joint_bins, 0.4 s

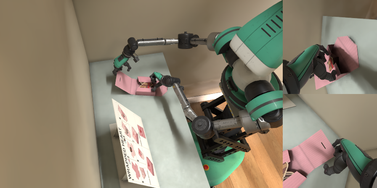R joints 50 45 -30 71 56 -69 -5, 612 -371 86, -11 -1 -99, 97 20 -11, 41, tips 15 8 117, 15 85 118, 6 44 74, -10 40 66, -21 39 59. L joints 64 -6 -89 77 31 -42 -20, 438 -275 41, 64 -9 -77, 20 98 5, 41, tips 16 -8 117, 15 -85 118, 6 -44 75, -10 -40 66, -21 -39 59. Torso joints 272. Base. Camera 667 625 1263, -10 -56 -82, -99 17 0

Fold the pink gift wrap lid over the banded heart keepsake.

106 155 145 173 152 121 121 111 128 128 128 127 128 128 128 128 128 128 128 128 128 128 128 128 128 128 128 128 128 128 112 126 128 128 128 128 128 128 128 128 128 128 128 128 128 128 128 128 128 128
